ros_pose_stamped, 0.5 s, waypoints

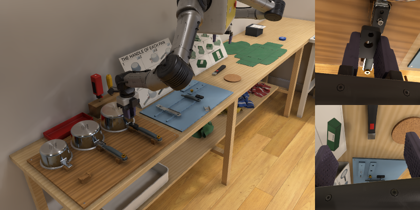R 29 -464 182, 1 14 -99, -100 6 0, 94. L 275 443 111, 0 0 -100, -39 -92 0, 22. Base. Camera -321 1497 865, 34 -79 -51, -93 -37 -4
right_pose: {position: {x: 0.0286, y: -0.4643, z: 0.1823}, orientation: {x: -0.685, y: 0.725, z: 0.047, w: 0.051}}
right_gripper: {position: 0.0940}
left_pose: {position: {x: 0.2745, y: 0.4427, z: 0.1112}, orientation: {x: 0.980, y: -0.199, z: 0.000, w: 0.001}}
left_gripper: {position: 0.0225}
base: {forward: 0.0000, left: 0.0000, turn_left: 0.000}

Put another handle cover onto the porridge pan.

right_pose: {position: {x: 0.0288, y: -0.4644, z: 0.1823}, orientation: {x: -0.685, y: 0.725, z: 0.047, w: 0.051}}
left_pose: {position: {x: 0.3444, y: 0.5948, z: 0.1069}, orientation: {x: 0.985, y: -0.173, z: 0.000, w: -0.002}}
left_gripper: {position: 0.0004}
base: {forward: 0.0000, left: 0.0001, turn_left: 0.000}
